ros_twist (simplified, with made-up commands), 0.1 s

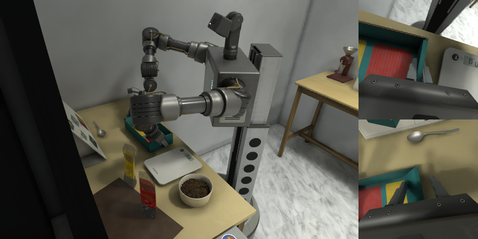R 531 -48 51, 49 34 -80, 56 -83 0, 60. L 350 134 19, -45 -31 -84, -56 83 0, 9. Base. Camera 341 1148 808, -5 -84 -54, -100 4 3

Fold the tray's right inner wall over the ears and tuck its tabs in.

right_twist: {linear: {x: 0.009, y: 0.001, z: -0.003}, angular: {x: 0.02, y: -0.05, z: -0.01}}
right_gripper: {position: 0.060}
left_twist: {linear: {x: 0.000, y: 0.000, z: 0.000}, angular: {x: 0.00, y: 0.00, z: 0.00}}
left_gripper: {position: 0.000}
cmd_vel: {linear: {x: 0.000, y: 0.000}, angular: {z: 0.00}}
